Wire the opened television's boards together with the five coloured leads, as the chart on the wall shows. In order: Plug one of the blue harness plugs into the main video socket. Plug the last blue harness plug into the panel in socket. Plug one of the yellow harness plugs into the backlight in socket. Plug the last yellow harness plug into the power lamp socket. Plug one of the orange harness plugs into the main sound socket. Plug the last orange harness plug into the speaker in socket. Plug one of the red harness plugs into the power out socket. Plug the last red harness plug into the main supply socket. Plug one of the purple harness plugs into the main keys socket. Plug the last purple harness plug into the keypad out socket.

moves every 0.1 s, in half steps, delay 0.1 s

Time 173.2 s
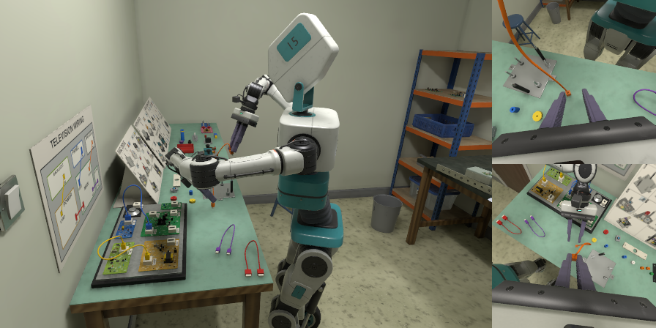C522 R485615571466591476444500583013e524557660 L466664557547582533558500418042e470597469

L562480499500460493500e523484437
L555484504502456492500e525484440
L542488505503456491500e525488447
Re503494498 L531492506503456491500e525494452
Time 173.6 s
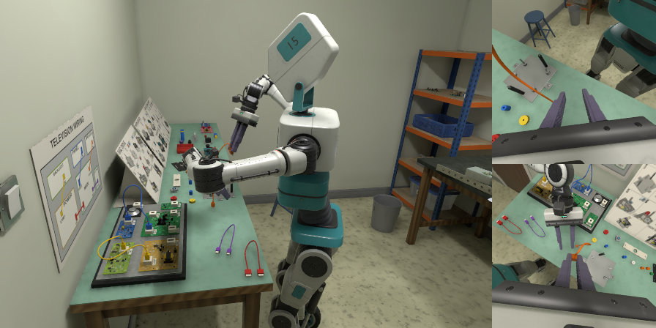C522 R485615571466591476444500583013e524557660 L479660557539580545578497437042e475594455

L521494505503456491500e524496460
L513496506504456492500
L506498506506456494500
L501498504506456494500
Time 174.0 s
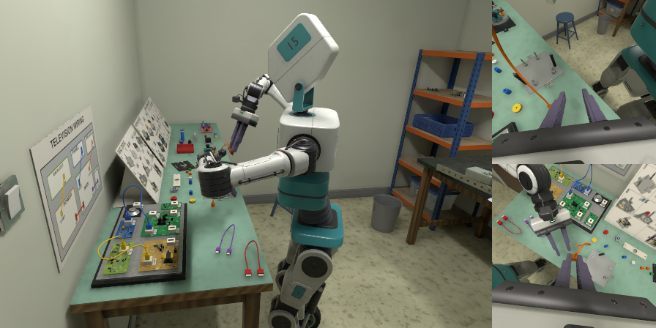C522 R485614571466591476444500583013e525556660 L484659558526577559594493467042e480592446

L495502503506454494500
L485504503506454494500
L479504502508456494500
L472508502508456494500
